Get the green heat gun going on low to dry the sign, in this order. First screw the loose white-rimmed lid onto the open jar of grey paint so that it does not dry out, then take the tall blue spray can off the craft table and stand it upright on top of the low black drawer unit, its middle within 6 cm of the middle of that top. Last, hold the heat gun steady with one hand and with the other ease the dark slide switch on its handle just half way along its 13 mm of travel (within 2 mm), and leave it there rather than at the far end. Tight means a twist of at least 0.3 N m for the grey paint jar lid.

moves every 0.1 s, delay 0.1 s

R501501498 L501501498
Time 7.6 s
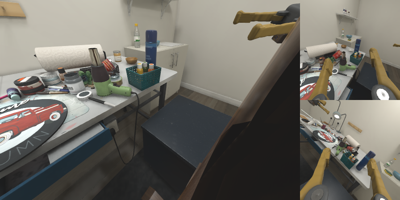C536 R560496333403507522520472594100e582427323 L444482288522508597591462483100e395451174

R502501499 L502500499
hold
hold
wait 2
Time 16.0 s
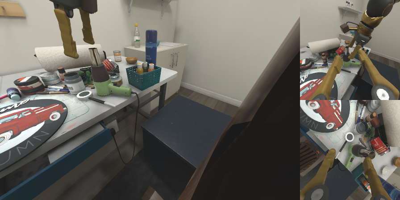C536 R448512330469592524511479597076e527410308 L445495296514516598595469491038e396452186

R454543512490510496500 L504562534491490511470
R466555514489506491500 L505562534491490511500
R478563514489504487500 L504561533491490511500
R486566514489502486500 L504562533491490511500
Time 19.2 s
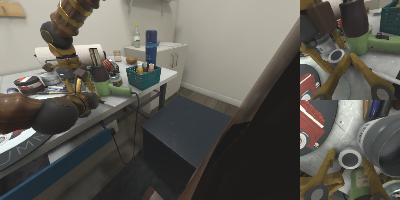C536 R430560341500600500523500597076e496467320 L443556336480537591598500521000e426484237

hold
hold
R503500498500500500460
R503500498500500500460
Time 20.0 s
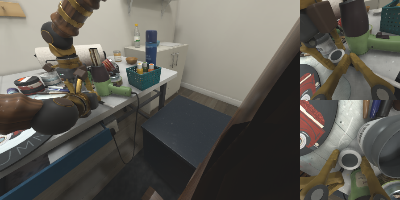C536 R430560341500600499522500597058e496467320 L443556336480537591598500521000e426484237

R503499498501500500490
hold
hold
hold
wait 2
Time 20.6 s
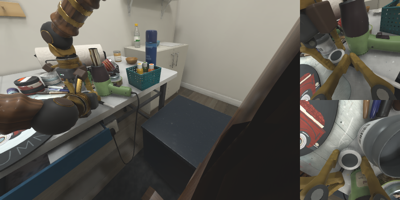C536 R430560341500600500522500597058e496467320 L443556336480537591598500521000e426484237

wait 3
L501503499
L501506499
R503498498 L501509499
R503496498 L501512499
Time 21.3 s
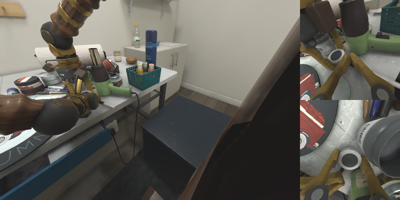C536 R430560341500600500522500597058e496467320 L443556336480537591598501521000e426485237

R503494498 L501514499
R503492498 L501516499
R503489498 L501517499
R503487498 L501518499
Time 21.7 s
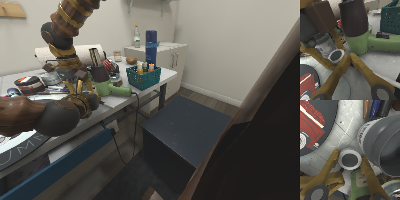C536 R431561341500600501522500598058e497468320 L444557336479536591598501522000e427487237

R503486498
R503485498
R503501499500500500500 L500501499500500500510
L500501499500500500505
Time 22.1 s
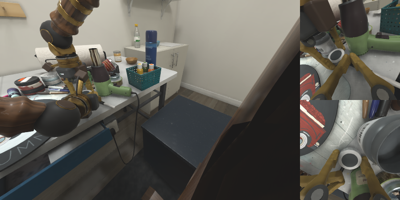C536 R431560341500600501522499598057e497467320 L444557336479535591598502522000e427487237

hold
R503499499
hold
hold
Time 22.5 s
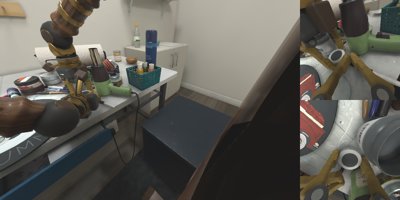C536 R430560341500600500523500597057e496467320 L443556336480535591598502521000e426486237

hold
hold
hold
hold
hold
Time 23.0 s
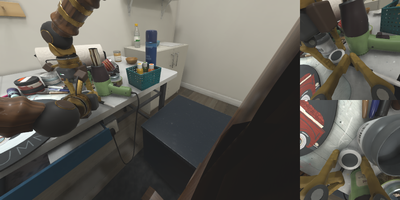C536 R430560341500600500523500597057e496467320 L443556336480535591598502521000e426486237

hold
hold
hold
hold
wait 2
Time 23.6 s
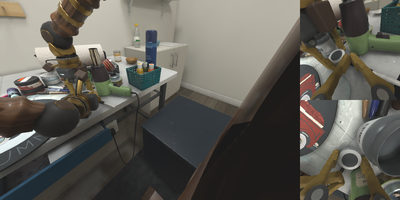C536 R430560341500600500523500597057e496467320 L443556336480535591598502521000e426486237

hold
hold
hold
hold
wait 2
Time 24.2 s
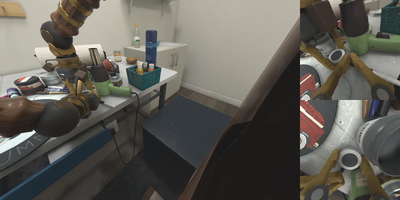C536 R430560341500600500523500597057e496467320 L443556336480535591598502521000e426486237

hold
hold
hold
hold
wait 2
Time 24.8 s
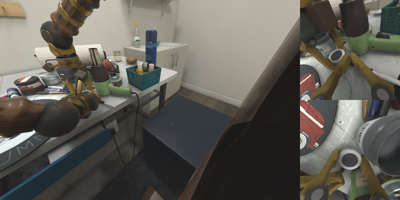C536 R430560341500600500523500597057e496467320 L443556336480535591598502521000e426486237

hold
hold
hold
hold
hold
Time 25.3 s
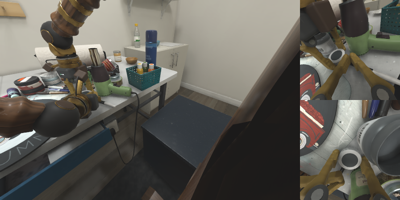C536 R430560341500600500523500597057e496467320 L443556336480535591598502521000e426486237

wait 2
R503499498 L501502499
R503498498 L501504499
R503496498 L501506499
R503494498 L501508499
R503492498 L501509499
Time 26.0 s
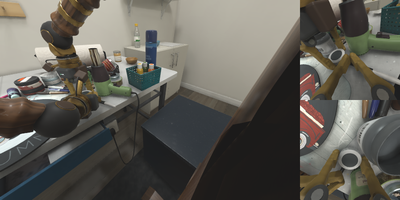C536 R430560341500600500523500597057e496467320 L443556336480535592598502521000e426486237

R503490498 L501510499
R503489498 L501511499
R503488498 L501512499
R502488498 L501513499
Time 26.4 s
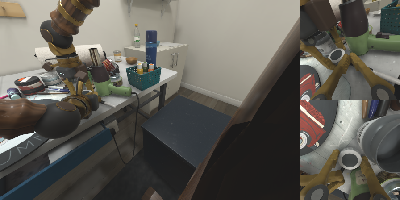C536 R430559341500600501523499597057e496466320 L443556336479534592598502521000e426487237

hold
R502489499
hold
hold
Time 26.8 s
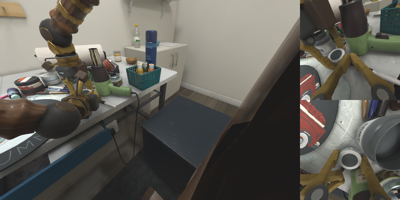C536 R436562338500600501523499597057e502469317 L449559333480533592598502521000e431490234

hold
hold
hold
hold
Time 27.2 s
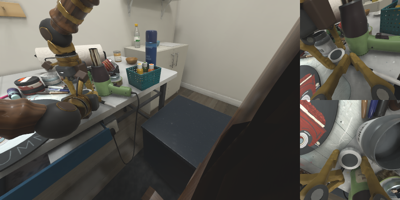C536 R431559341500600501522499597057e498467321 L444556336479533592598502522000e427488237

L501515499497500498497
hold
hold
R502490498 L501515499498500499500
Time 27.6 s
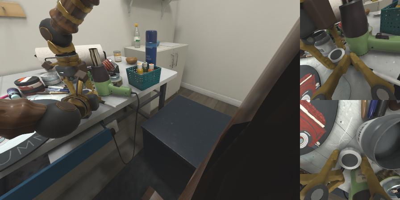C536 R431559341500600501523499597057e498467321 L444556336479533592598502522000e427488237

hold
hold
R502489498
hold
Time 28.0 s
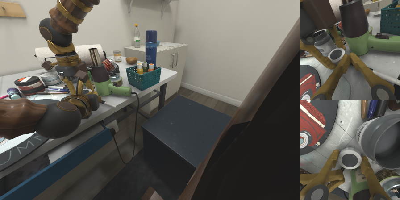C536 R431559341500600501523499597057e498466321 L444556336478533592597502522000e427488237

hold
hold
hold
L501515500
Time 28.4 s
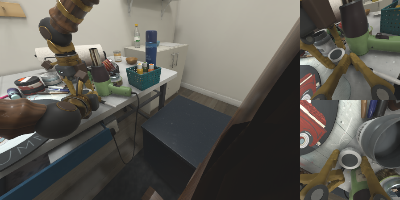C536 R431559341500600501523499597057e498466321 L444556336478533592597502522000e427488237

hold
hold
hold
hold
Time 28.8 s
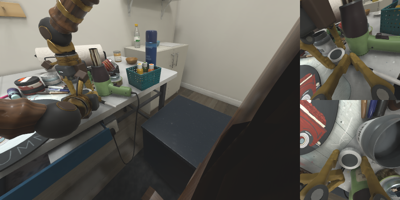C536 R431559341500600501523499597057e498466321 L444556336478533592597502522000e427488237

hold
hold
hold
R502490499
hold
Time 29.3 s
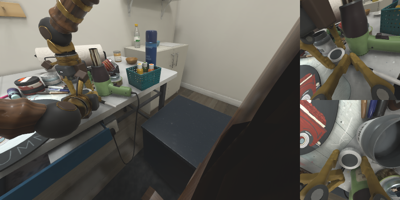C536 R431559341500600501523499597057e498466321 L444556336478533592597502522000e427488237

hold
R502490499
hold
R501489499
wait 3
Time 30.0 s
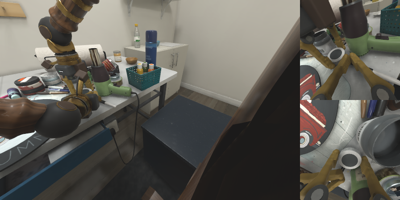C536 R431558341500600501523499597057e498466321 L444556336478533592597502522000e427488237

R501491498
hold
hold
hold
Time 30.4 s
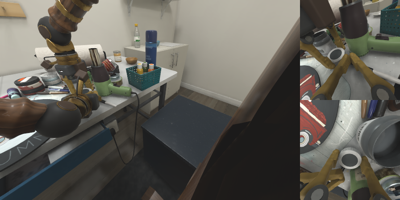C536 R436561338501600501522499597057e502468317 L449558334479533592598502521000e431490234

hold
R501490498
hold
R501489498
hold
R501489498
R501489498
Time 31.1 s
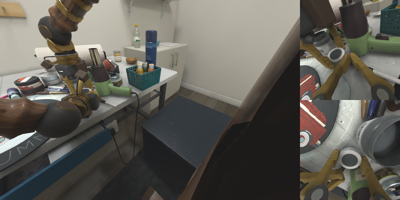C536 R436560338500600501522499597057e502468318 L449558334479533592598502521000e431490234

hold
hold
hold
hold
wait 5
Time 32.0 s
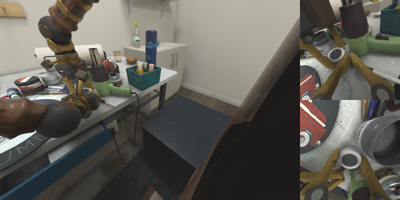C536 R436560338500600501522499597057e502468318 L449558334479533592598502521000e431490234

R501489498
hold
hold
R501488498
hold
R501488498
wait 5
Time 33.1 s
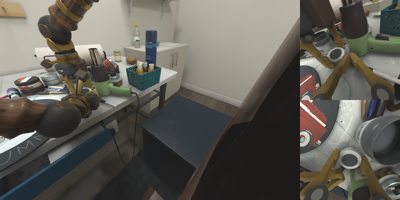C536 R436560338500600501522499597057e502467318 L449558334479533592598502521000e431490234

hold
hold
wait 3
R501488498
hold
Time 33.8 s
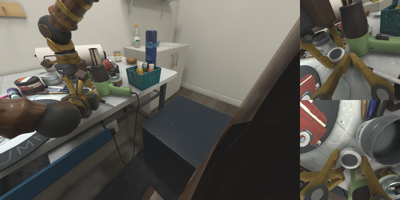C536 R436560338500600501523499597057e502467318 L449558334479533592598502521000e431490234

hold
R501488498
hold
hold
R500488498
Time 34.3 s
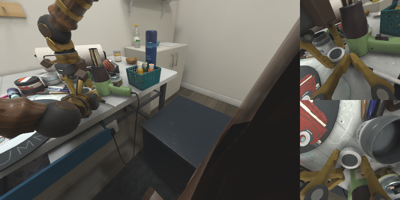C536 R436560338500600501522499597057e502467318 L449558334479533592598502521000e430490234

hold
hold
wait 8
R501487498
hold
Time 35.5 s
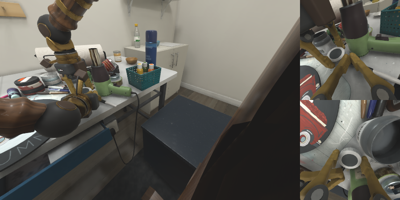C536 R436560338500600501522499597057e502467318 L449558334479533592598502521000e430490234

hold
hold
hold
hold
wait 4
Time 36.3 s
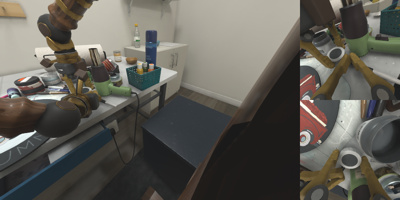C536 R436559338500600501523499597057e502467318 L449558334479533592598502521000e430490234

hold
hold
R500488498
hold
R500487498
hold
hold
hold
R500487498
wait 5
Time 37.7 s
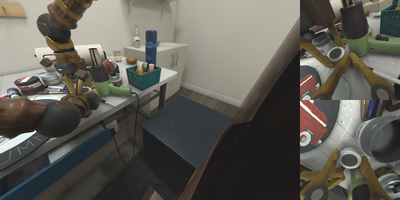C536 R436559338500600501523499597057e502467318 L449558334479533592598502521000e430490234

hold
hold
hold
hold
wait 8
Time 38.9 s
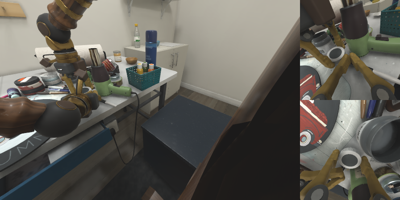C536 R436559338501600501523499597057e502467318 L448558334479533592598502521000e430490234

hold
hold
hold
hold
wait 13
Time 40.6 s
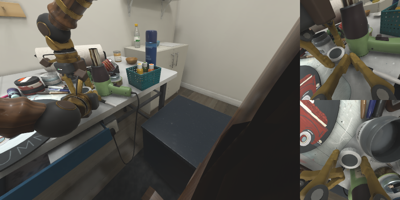C536 R436559338500600501523499597057e502467318 L448558334479533592598502521000e430490234

hold
hold
hold
hold
hold
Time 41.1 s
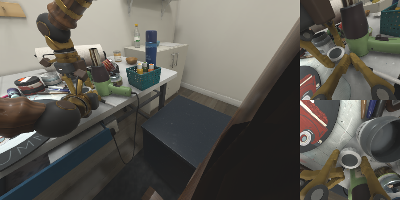C536 R436559338501600501522499598057e502467318 L448558334479533592598502521000e430490234

hold
hold
hold
hold
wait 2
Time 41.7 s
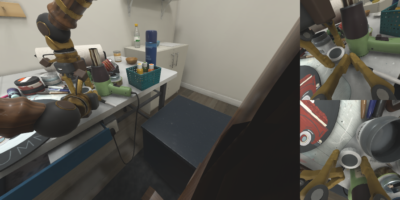C536 R436559338501600501522499598057e502467318 L448558334480533592598501521000e430490234

hold
hold
hold
hold
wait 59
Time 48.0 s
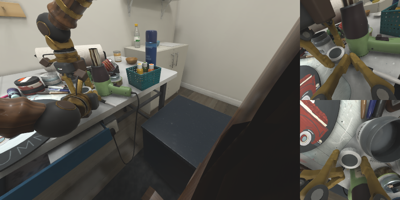C536 R436559338501600501522499598057e502466318 L448558334479533592598501521000e430490234

hold
hold
hold
hold
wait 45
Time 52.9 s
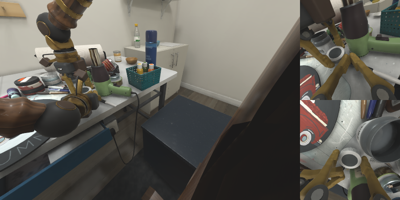C536 R436559338500600501522499598057e502466318 L448558334480533592598501521000e430490234

hold
hold
hold
hold
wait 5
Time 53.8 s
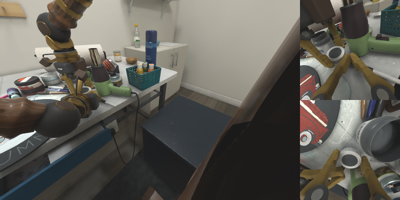C536 R436559338500600501522499597057e502466318 L448558334480533592598501521000e430490234

hold
hold
hold
hold
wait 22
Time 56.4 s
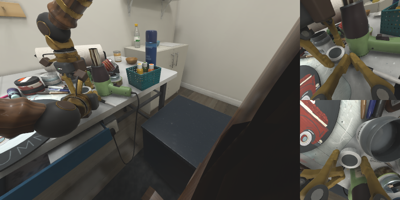C536 R436558338500600501522499597057e502466318 L448558334480533592598501521000e430490234

hold
hold
hold
hold
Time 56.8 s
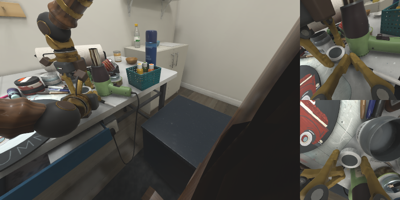C536 R436558338500600500523500597057e503466318 L448558334479533592598501521000e430490234

hold
hold
hold
hold
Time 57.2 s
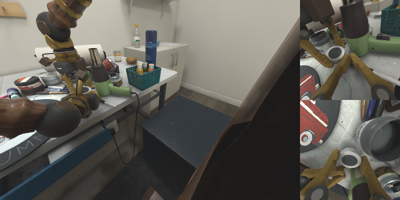C536 R436558338500600501522499597057e502466318 L448558334479533592598502521000e431490234

hold
hold
hold
hold
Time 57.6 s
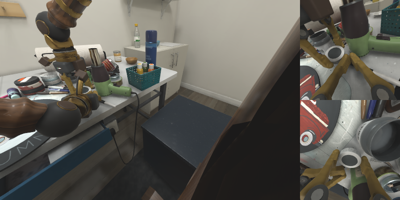C536 R436558338500600501523499597057e502466318 L448559334479533592598502521000e431490234

hold
hold
R504497498
hold
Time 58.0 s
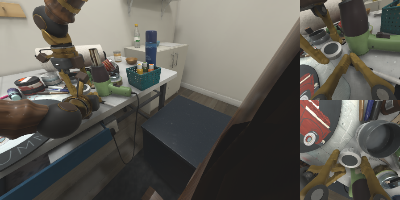C536 R431553341500600500522500597057e498462321 L444558337478533592597502522000e428489237

hold
hold
hold
hold
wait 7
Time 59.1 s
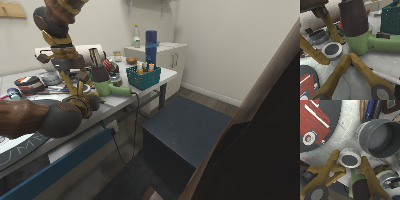C536 R435556338500600500523500597057e503465318 L448560334479533592598502521000e431491234

R502501500
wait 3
R500489498501497500500
R497476497501494500500 L501510497
R494459495501490501500 L501503497497500499500
R493449492500488501500 L501495497497500498500
